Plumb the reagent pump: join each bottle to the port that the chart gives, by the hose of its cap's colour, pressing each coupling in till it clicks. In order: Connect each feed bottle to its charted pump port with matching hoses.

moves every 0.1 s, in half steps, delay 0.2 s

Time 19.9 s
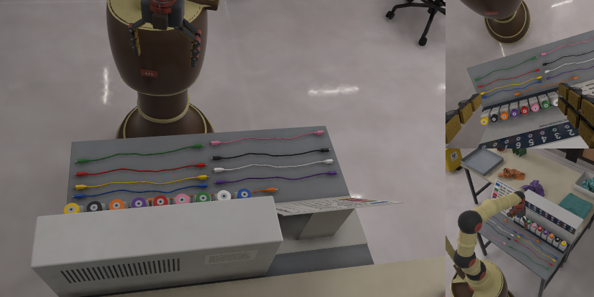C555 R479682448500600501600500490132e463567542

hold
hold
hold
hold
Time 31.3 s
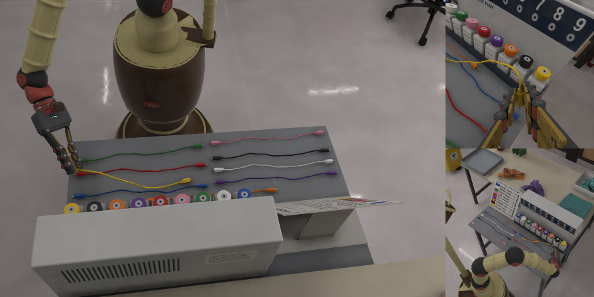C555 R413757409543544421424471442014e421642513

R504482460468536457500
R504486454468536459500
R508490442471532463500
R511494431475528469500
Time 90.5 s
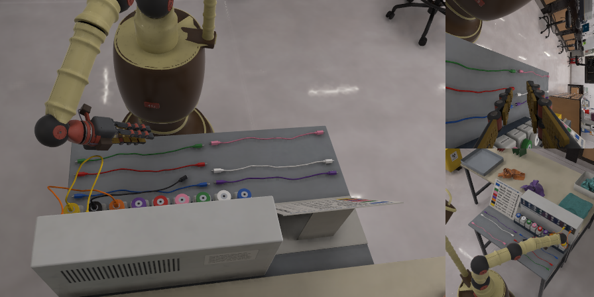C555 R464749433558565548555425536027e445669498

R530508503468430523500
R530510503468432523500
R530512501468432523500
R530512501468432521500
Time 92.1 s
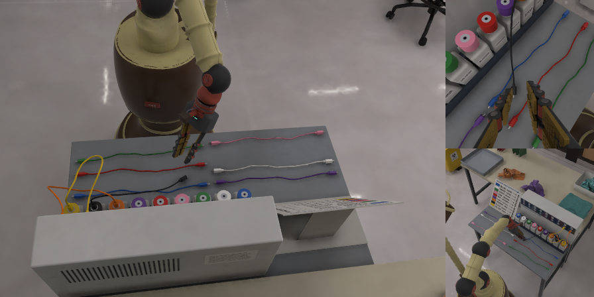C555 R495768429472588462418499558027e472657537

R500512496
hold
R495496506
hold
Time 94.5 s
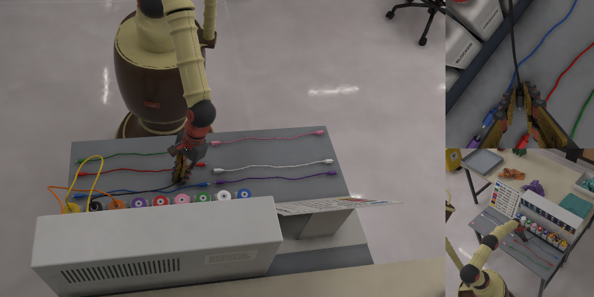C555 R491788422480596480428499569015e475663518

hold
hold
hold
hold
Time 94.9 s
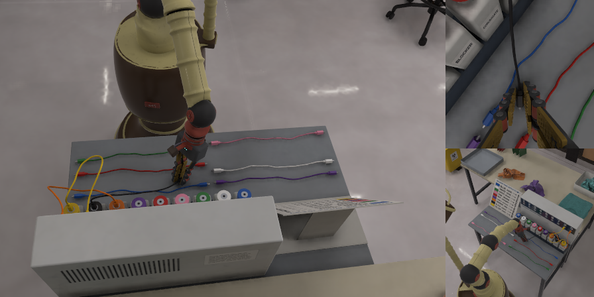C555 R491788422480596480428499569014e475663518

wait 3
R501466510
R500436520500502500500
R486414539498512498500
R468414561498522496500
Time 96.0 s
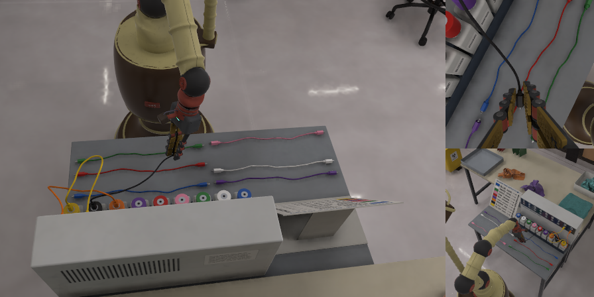C555 R480765440480597483451506587014e467650539

R472400515499562488500
R482400504499562490500
R488402495499562490500
R491406487499560488500
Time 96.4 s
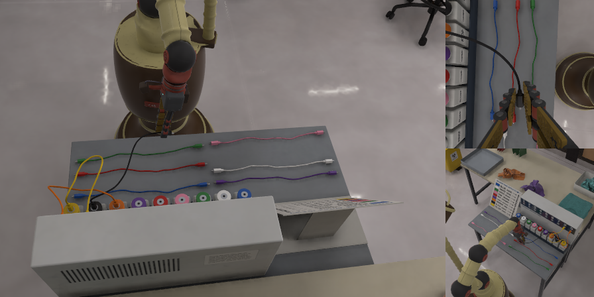C555 R475744443483598489495510599014e463643547

R490410477497560488500
R489416467497560488500
R486424452497560488500
R486434440497560490500
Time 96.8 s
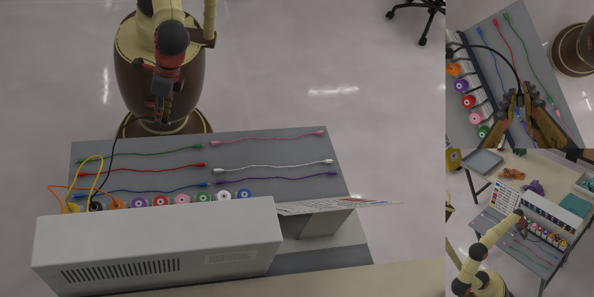C555 R474728438487599493534511593014e463639543

R483446428495560489500
R482458418495558489500
R481470410495558487500
R479482402493558487500
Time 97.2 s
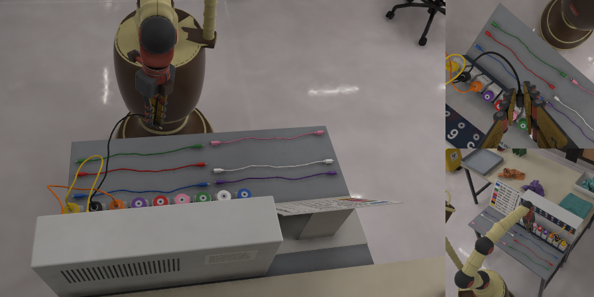C555 R471716422493600496572508569014e463638529

R478494393493558489500
R478506389493554489500
R480526390495546491500
R484546396495536493500
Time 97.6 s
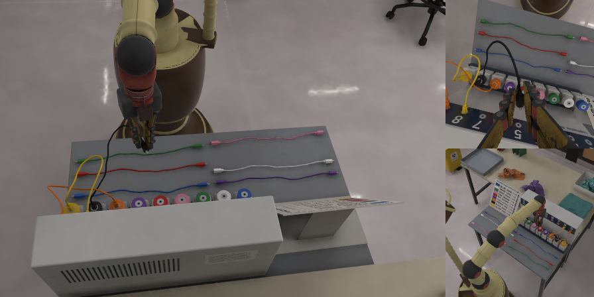C555 R466716396500600495596501529014e462643507

R488570410494520497500
R493584429
R496582455
R498568476
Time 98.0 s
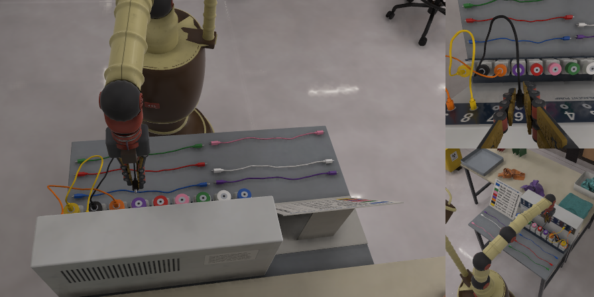C555 R464729379501600495599500516014e461655489

R499536492
R500510500
hold
hold
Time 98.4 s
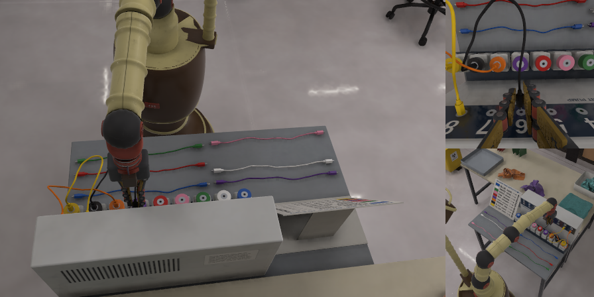C555 R464739375501600493599500516014e461659486

hold
R498498502
hold
hold
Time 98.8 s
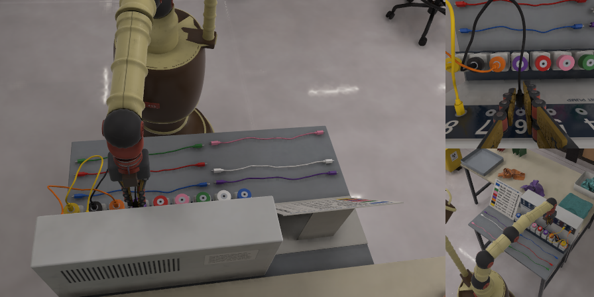C555 R464739375501600493599500516014e461659485

R498498502
R498498502
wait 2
R500500498500502498500
R503504494
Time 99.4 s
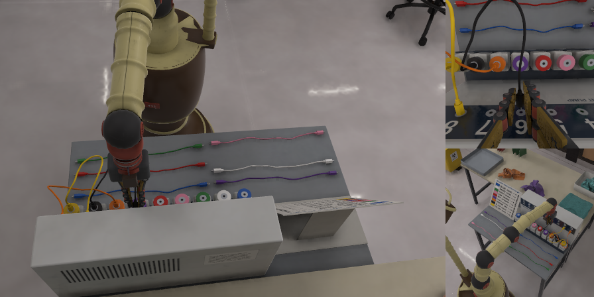C555 R464740375501600493599500516014e461659485

R501504492
R501498492498500500500
R500496496
R500494498
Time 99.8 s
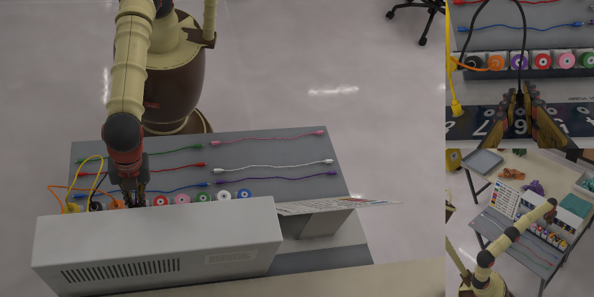C555 R465741373501600493599500515014e461661483

R500496496
R501496494
hold
hold
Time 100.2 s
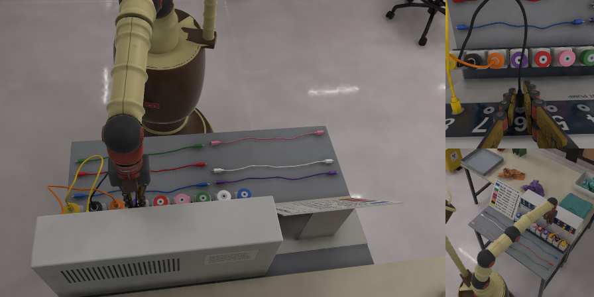C555 R465741372501600493599500515014e461661482

hold
R501494494
R501494492
R501494490
R501494490
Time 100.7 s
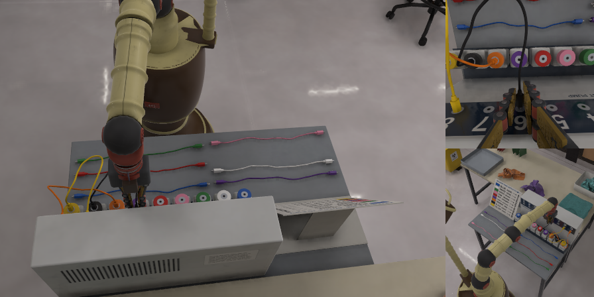C555 R465741372501600494599500515014e461662481

R501494488
R501492486
hold
hold
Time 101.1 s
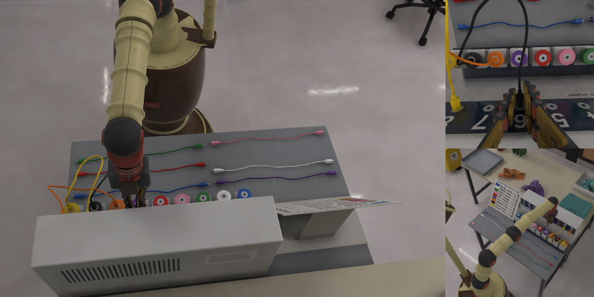C555 R465741371501600494599500515014e461663479

R500496498
R498498500496500500513
R498498502
hold
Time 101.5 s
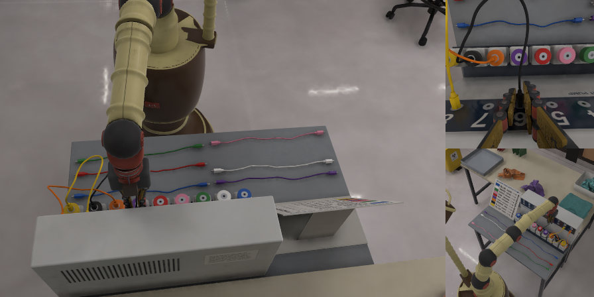C555 R465741371501600494599500515014e461663480

hold
hold
hold
R499490506
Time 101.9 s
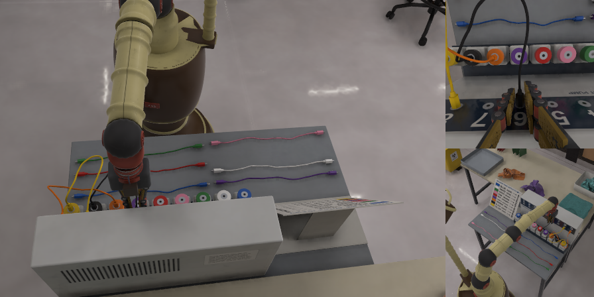C555 R465741370501600493599500515027e461662481

R499466512
R502440520500502498500
R510418545500508498500
R519418570500516500500
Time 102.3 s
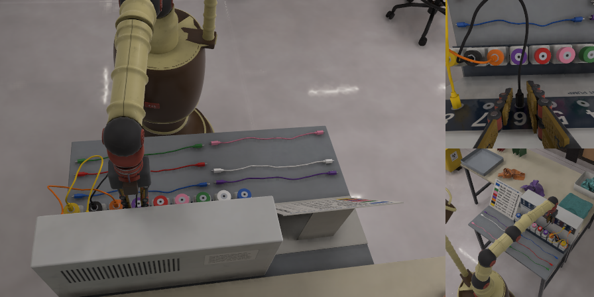C555 R466735372502600493599499515027e461659483

R529430591500528500500
R534450602502538498500
R538470608504546496500
R540484610506550497500
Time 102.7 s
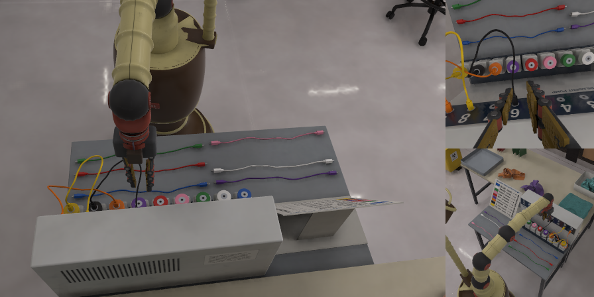C555 R471722387501600492600499500027e464645501

R546496611506556497500
R550506607504560496500
R557520600504562496500
R564536588506562497500
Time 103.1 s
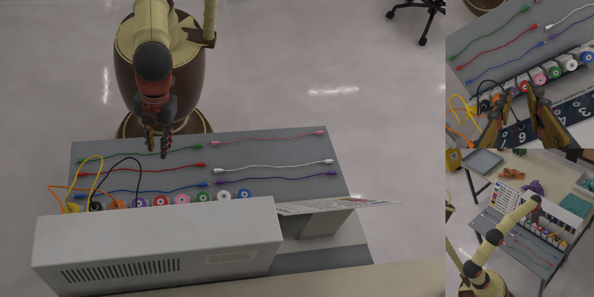C555 R482720413500600494590498456027e466637521

R572556565506562497500
R577572539506562497500
R577584515504558496500
R573590497504554496500
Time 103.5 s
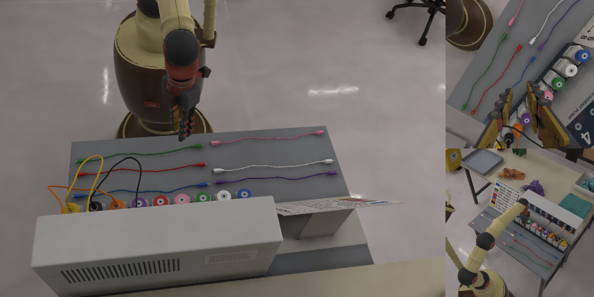C555 R497731427499600497561498421027e469637527

R568592484502550496500
R562592480500546496500
R556596481500538496500
R550596485500528496500
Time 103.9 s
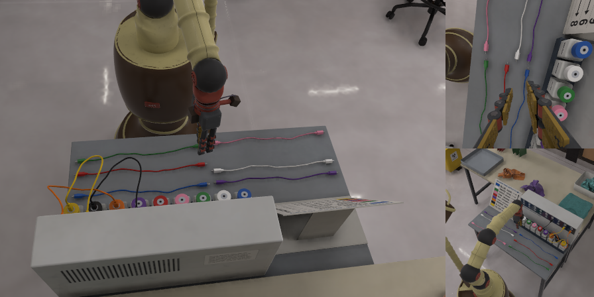C555 R512751424499600500527501404027e477645516

R535588489498514498500
R521570494
R508536499
R500508500
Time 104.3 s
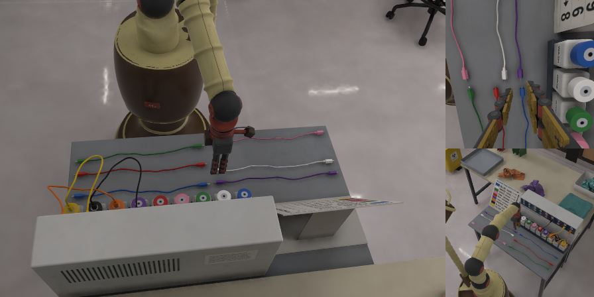C555 R520770422499600501514501401027e483654508

R498496500498500498500
hold
R500502502
R514524505
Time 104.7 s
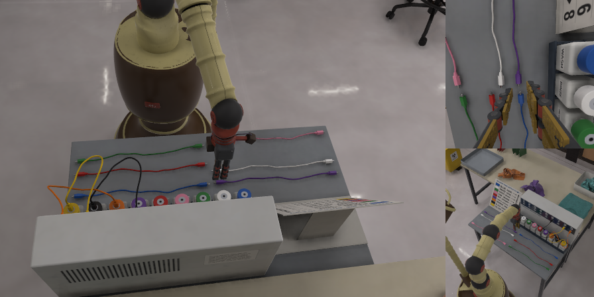C555 R521772421500600500514500401027e483654507

R525550508
R525562508502500500500
R517558508
R510544505
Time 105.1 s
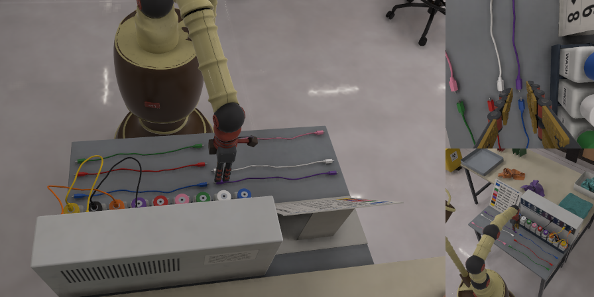C555 R525781422500600501514501401027e486659504

R502528504
R500512504
hold
R498498502
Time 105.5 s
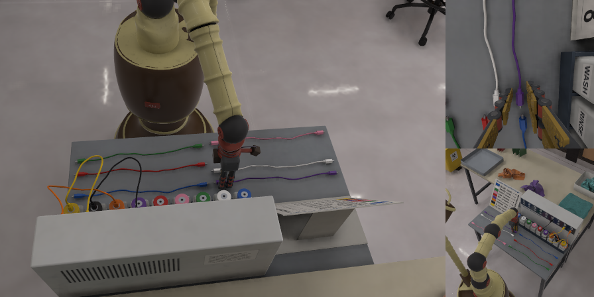C555 R526789423500600501514501401027e488662502

R498496502498500500473
R498496502e497532508
hold
hold
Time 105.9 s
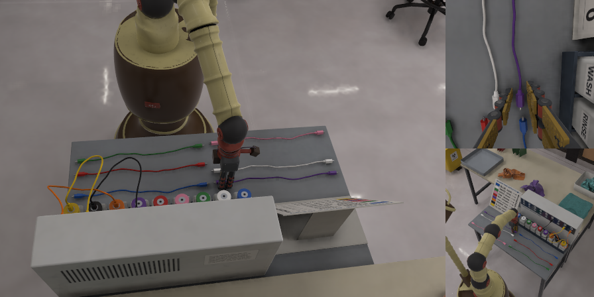C555 R526789423500600501514501401027e488662502

Re497536506
hold
hold
Re500528502
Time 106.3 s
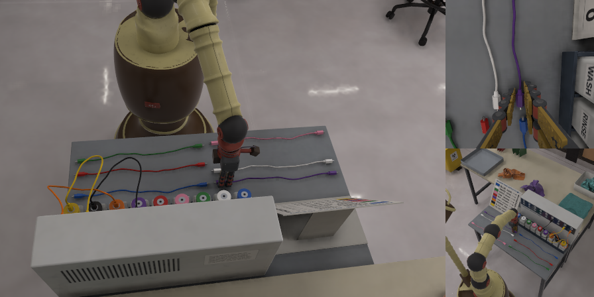C555 R526789423500600500514500401015e487663503

Re500528502
Re500528502
Re500528502
Re500528502
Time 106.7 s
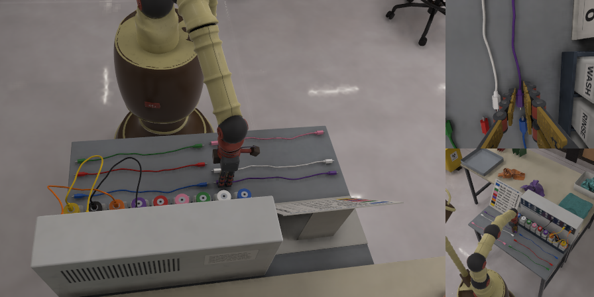C555 R526789423500600500514500401014e487663503

Re500528502
Re500528502
Re500528502
Re500528502
Re500528502
Re500528502
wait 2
R489466505
R477438510500502498500
R453418512493510485500
R430420515487518473500
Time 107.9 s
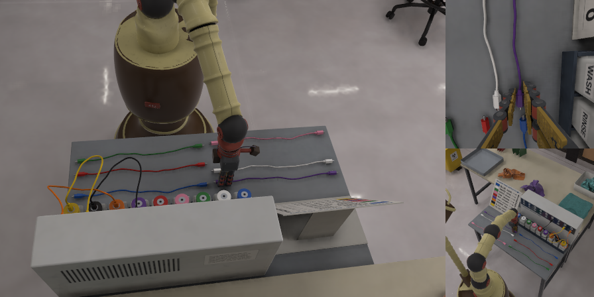C555 R525785423500600500514500401014e485659506

R420430514481524464500
R423446511478528458500
R431460505476530456500
R433466504476530456500
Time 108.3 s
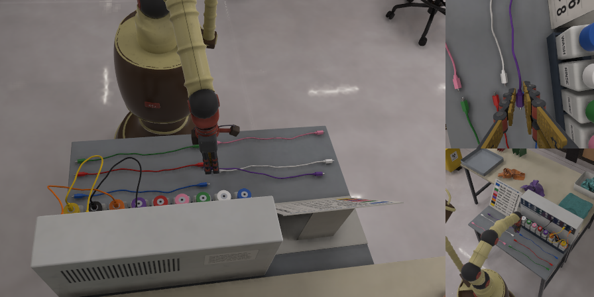C555 R509769426525596484495485401014e469648524

R436470502476530456500
R436472500476532456500
R438472500476532456500
R438474498474532455500
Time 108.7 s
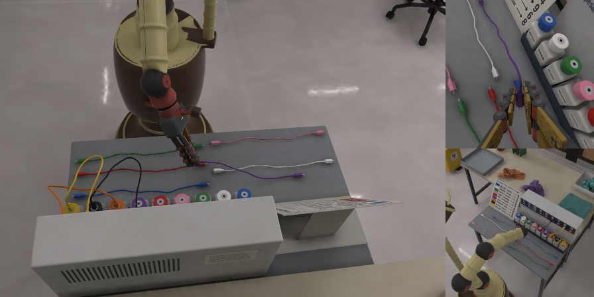C555 R495763426548578460465475410014e460651542

R436476492474530455500
R437476488474530453500
R435474486474530453500
R431476481474532453500
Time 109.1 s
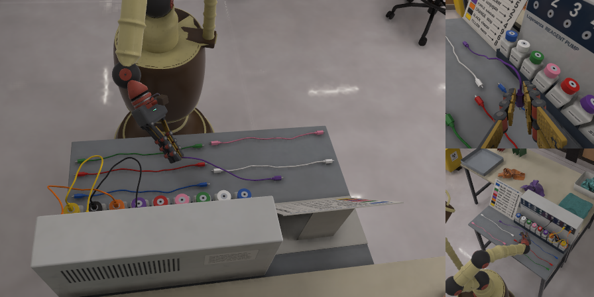C555 R483758425557554438441474424014e456653546

R430476473474532453500
R429476461474532453500
R431478439474530455500
R440482418478526460500
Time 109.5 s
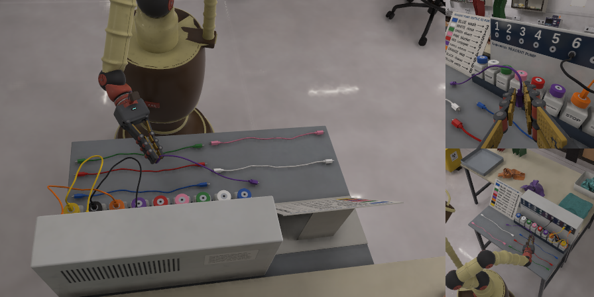C555 R466753419551518416416488447014e451657536

R468488398486516475500
R498492391
R519494405498502498500
R527496428
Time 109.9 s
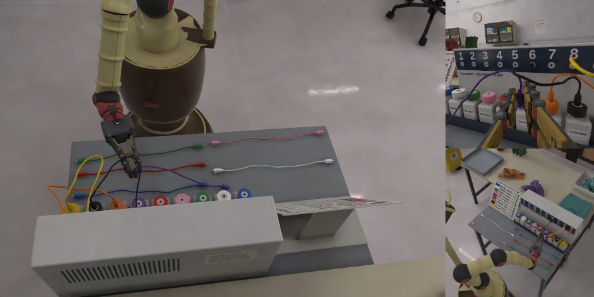C555 R457751401542500409409500458014e446666520

R522498462
hold
hold
hold
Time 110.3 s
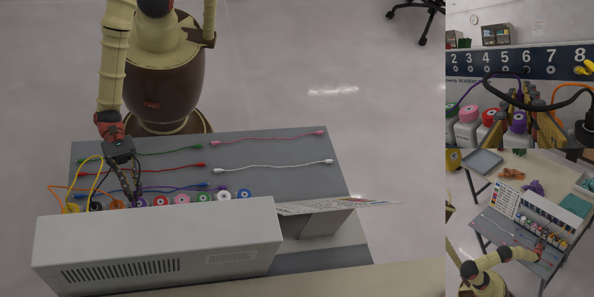C555 R461752388540499409409500460014e448669514

hold
Re493476463
hold
hold
